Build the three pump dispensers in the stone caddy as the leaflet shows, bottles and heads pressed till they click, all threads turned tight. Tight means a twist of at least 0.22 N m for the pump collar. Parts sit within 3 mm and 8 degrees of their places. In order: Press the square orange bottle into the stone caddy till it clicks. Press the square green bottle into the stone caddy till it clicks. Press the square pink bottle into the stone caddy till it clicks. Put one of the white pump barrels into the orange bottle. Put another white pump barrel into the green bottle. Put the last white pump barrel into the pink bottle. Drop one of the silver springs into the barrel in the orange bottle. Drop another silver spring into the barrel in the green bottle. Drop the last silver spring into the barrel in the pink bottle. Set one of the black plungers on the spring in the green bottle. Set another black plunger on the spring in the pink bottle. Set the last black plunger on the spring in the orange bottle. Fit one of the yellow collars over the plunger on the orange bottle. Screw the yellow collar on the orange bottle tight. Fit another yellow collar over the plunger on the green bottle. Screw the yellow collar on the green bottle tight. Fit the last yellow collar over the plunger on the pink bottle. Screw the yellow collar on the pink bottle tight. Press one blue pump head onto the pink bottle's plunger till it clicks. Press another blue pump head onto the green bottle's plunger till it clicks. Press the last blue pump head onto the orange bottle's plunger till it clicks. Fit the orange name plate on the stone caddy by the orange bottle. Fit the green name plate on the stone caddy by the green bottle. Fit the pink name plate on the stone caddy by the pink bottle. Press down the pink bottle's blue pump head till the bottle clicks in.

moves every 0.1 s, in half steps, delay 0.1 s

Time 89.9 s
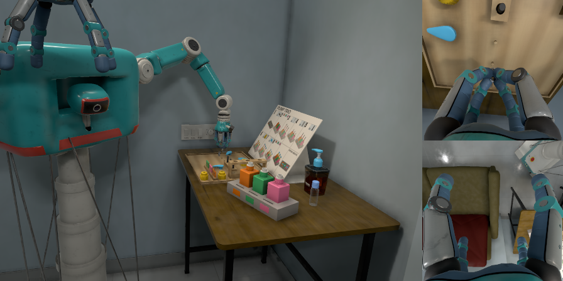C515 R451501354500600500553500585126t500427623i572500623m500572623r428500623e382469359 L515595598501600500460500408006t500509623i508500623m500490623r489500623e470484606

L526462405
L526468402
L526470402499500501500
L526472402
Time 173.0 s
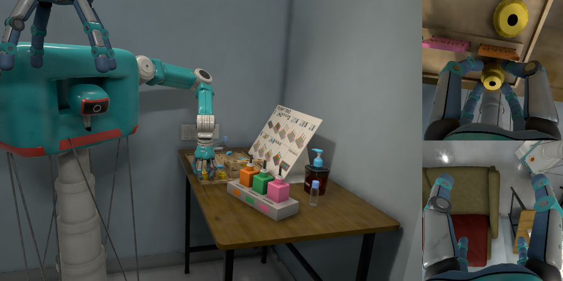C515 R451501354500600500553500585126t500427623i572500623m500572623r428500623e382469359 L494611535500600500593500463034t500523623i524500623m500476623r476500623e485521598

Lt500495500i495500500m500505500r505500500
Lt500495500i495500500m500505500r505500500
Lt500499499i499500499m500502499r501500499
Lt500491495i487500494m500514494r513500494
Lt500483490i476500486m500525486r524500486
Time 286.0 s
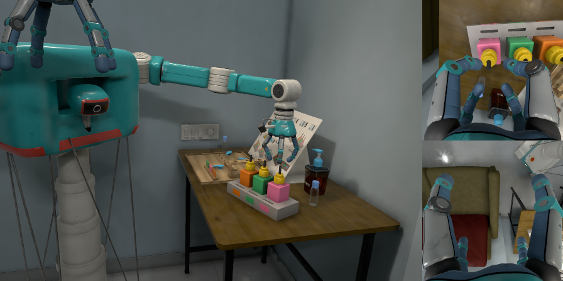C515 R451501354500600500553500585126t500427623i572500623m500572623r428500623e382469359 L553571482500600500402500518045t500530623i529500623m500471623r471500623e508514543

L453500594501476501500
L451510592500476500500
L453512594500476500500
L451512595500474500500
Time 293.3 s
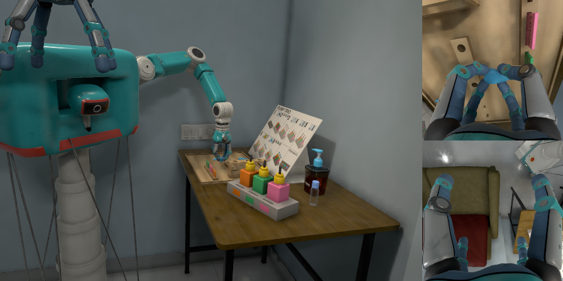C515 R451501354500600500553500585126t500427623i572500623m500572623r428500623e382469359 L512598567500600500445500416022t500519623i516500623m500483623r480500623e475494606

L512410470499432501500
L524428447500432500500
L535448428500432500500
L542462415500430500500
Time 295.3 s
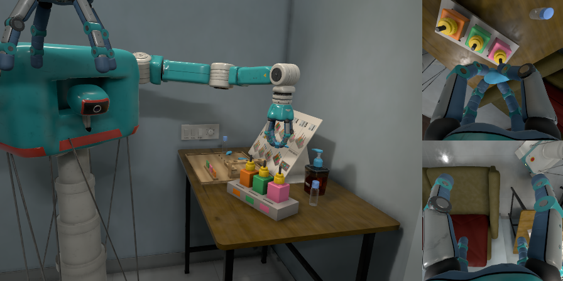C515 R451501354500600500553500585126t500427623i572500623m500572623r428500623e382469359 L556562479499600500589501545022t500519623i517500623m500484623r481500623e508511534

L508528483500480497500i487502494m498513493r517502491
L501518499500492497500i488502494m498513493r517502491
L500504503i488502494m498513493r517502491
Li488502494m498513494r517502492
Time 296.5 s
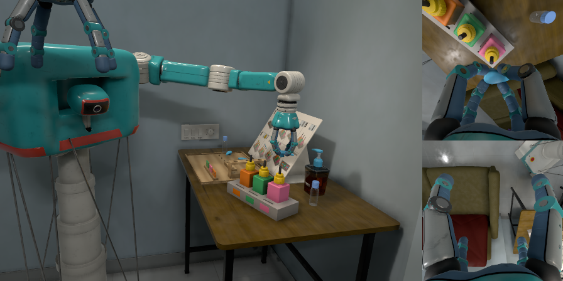C515 R451501354500600500553500585126t500427623i572500623m500572623r428500623e382469359 L557567477500600500585499553022t500518623i517500623m500483623r481500623e508513531

Li488502494m498513494r517502491
L497498500496500499500i488502494m498513494r517502491
L497500500491504494500i488502494m498513494r517502491
L497502500491504494500i488502494m498513494r517502491
L499502501i488503494m498513494r517502492
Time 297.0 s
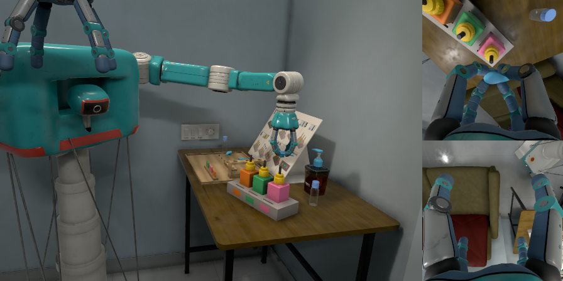C515 R451501354500600500553500585126t500427623i572500623m500572623r428500623e382469359 L557567477503600496586500551022t500518623i517500623m500483623r481500623e508514535

L497510500i488503494m498513494r517502492
L500522500i488503494m498513494r517502492
L499530501i488503495m498513495r518502492
L499528501i488503495m497513495r518503492
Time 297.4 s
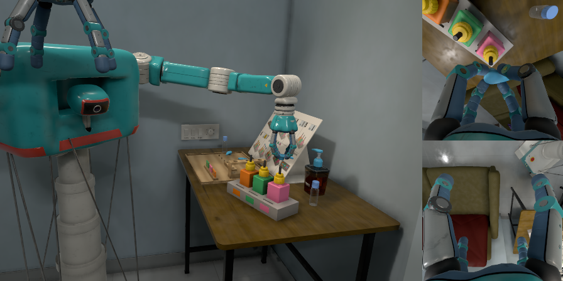C515 R451501354500600500553500585126t500427623i572500623m500572623r428500623e382469359 L557571477503600495586500551022t500518623i517500623m500483623r481500623e508517535

L499520501i488503494m497513494r518503491
L499510501i488503494m497513494r518503491
L499506501500506500500i488503494m497513493r518503491
L499506501500512500500i488503495m497513494r518503491
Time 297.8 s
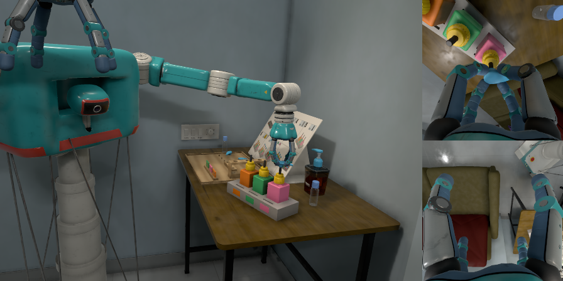C515 R451501354500600500553500585126t500427623i572500623m500572623r428500623e382469359 L557575477503600495586500551022t500518623i517500623m500483623r481500623e508518534

L499506501500512500500t500486493i486503493m497515492r520503490
Lt499485492i484503492m497517491r522503488
Lt499484491i482503490m497519490r523503487
Li482503491m497519490r523503487
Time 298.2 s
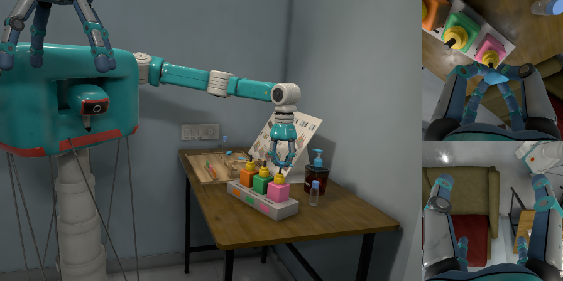C515 R451501354500600500553500585126t500427623i572500623m500572623r428500623e382469359 L557576476503600495589500545021t500518623i516500622m500484623r481500623e508518534

L499504501i483503491m497518490r522503488
L499506501500504500500i483503491m497518490r522503488
L499510501500508500500t499484492i483503491m497518490r522503488
L499514501500512500500i483503491m497518491r522503488
L497516503501520501500i483503492m497518491r523503488
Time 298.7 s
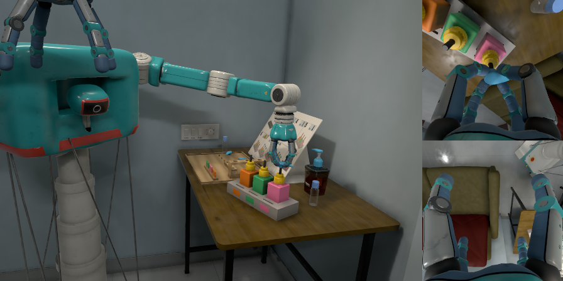C515 R451501354500600500553500585126t500427623i572500623m500572623r428500623e382469359 L557576476503600494591500542021t500518623i516500622m500484622r481500623e507519534

L497518503501528501500i484503492m497518491r523503488
L499522501501532501500i484503492m497518491r523503488
L500522503501532501500i484503492m497518491r523503488
L499520504500530500500t499484492i484503492m497518491r523503488
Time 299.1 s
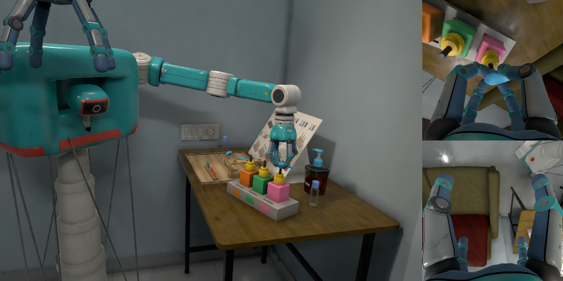C515 R450501354500600500553500585126t500427623i572500623m500572623r428500623e382469359 L557577476502600494598500522021t500518623i516500622m500484622r481500623e507519533

L497520503500526500500t499484492i484503492m497518491r523503488
L497520503501524501500t499484492i484503493m497517492r523503488
L499522501503522500500t500485493i481500490m500520489r522500488
L499522501503524500500
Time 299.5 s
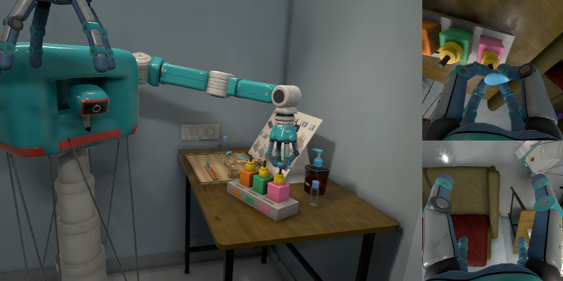C515 R450501354500600500553500585126t500427623i572500623m500572623r428500623e382469359 L557577476501600494600499503021t500518623i516500622m500484622r481500623e507519533

L499520504501524501500
L499520504501524501500
L500516503501518501500
hold
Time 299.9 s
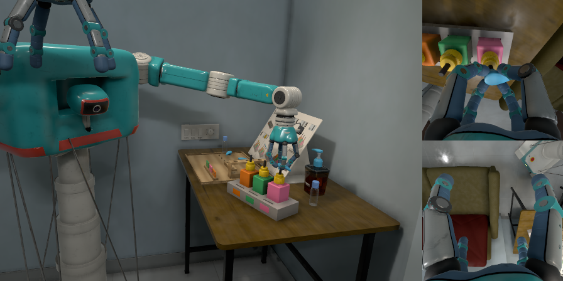C515 R450501354500600500553500585126t500427623i572500623m500572623r428500623e382469359 L556578476500600494599499486021t500519623i515500622m500484622r481500623e507519532

hold
L497502503
L497492503
L499486504497500497500
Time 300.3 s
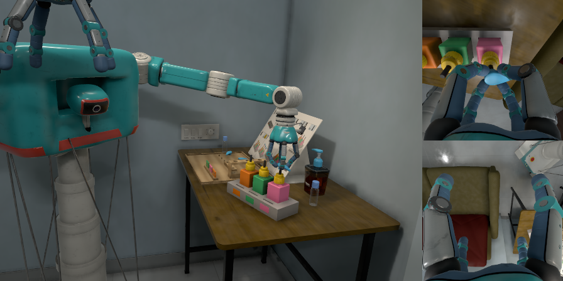C515 R451501354500600500553500585126t500427623i572500623m500572623r428500623e382469359 L556578476500600495599500484021t500519623i516500622m500484622r481500623e507519532

L499482504493500496500t500487494i484500492m500517492r519500491
L497484503493500496500t500489495i487500494m500514494r516500493
L499488501
Lt500487494i484500492m500516492r519500491
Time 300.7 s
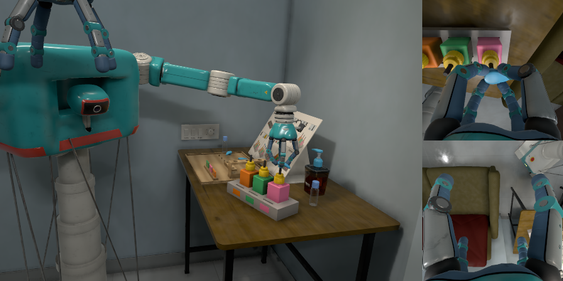C515 R451501354500600500553500585126t500427623i572500623m500572623r428500623e382469359 L556576477502600491599497484022t500519623i516500622m500484623r481500623e508518537

Lt500486493i482500490m500519490r521500489
Lt500484492i480500489m500520488r522500488
hold
L497494500
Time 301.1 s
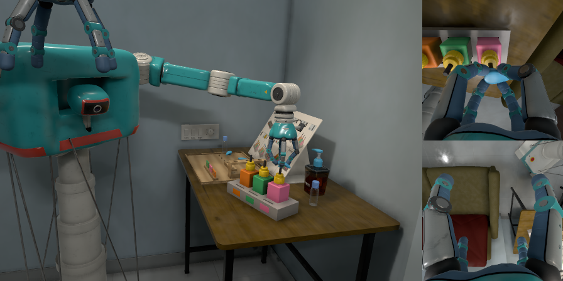C515 R451501354500600500553500585126t500427623i572500623m500572623r428500623e382469359 L556575477502600491599497484021t500519623i516500622m500484623r481500623e508518536

L497504500
L499512501
L497512503t500487493i484500491m500517491r520500490
Lt500489495i487500493m500514493r517500492
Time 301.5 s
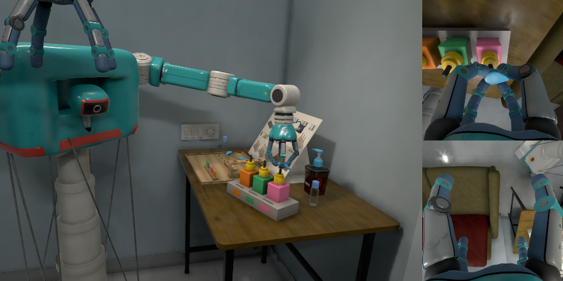C515 R451501354500600500553500585126t500427623i572500623m500572623r428500623e382469359 L556577477502600491599497484021t500519623i516500622m500484622r481500623e508519536

hold
hold
L499498501t500494498i493500497m500507497r509500497
Lt500499500i499500500m500501500r501500500
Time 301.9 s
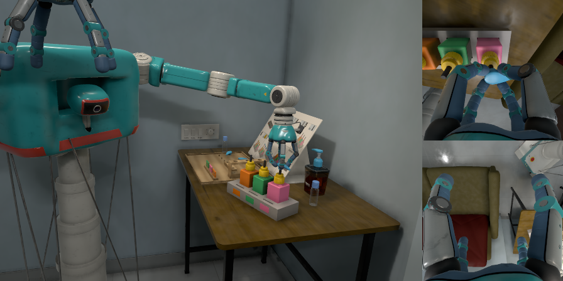C515 R451501354500600500553500585126t500427623i572500623m500572623r428500623e382469359 L556577477502600491599496484022t500519623i516500622m500484623r480500623e508519537

L499496501t500501500i501500500m500499500r499500500
Lt500503500i502500500m500498500r498500500
L499492499t500504499i503500499m500497499r497500499
L499488499t500505499i507500500m500493500r495500499
L497484500m500493500
